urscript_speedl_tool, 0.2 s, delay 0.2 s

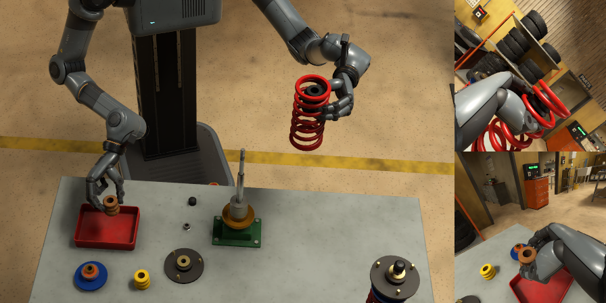R -273 1571 1129, 32 71 -63, -89 0 -45, 34, tips 17 21 123, 26 73 124, 6 71 125, -14 43 56. L 240 1191 1142, -87 0 -50, -50 10 86, 37, tips 19 -11 124, 25 -66 124, 6 -62 125, -14 -43 56. Base. Camera 1725, 2 77 64, 100 -3 0

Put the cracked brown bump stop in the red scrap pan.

speedl(in_tool([-0.071, 0.012, 0.059, -0.10, 0.00, 0.12]), a=5) # right
rq_move(204) # right
set_thumb([0.000, 0.000, 0.000]) # right
set_index([0.000, 0.000, 0.000]) # right
set_middle([0.000, 0.000, 0.000]) # right
set_ring([0.000, 0.000, 0.000]) # right
speedl(in_tool([0.000, 0.000, 0.000, 0.00, 0.00, 0.00]), a=5) # left
rq_move(197) # left
set_thumb([0.000, 0.000, 0.000]) # left
set_index([0.000, 0.000, 0.000]) # left
set_middle([0.000, 0.000, 0.000]) # left
set_ring([0.000, 0.000, 0.000]) # left
set_base([0.000, 0.000, 0.00])
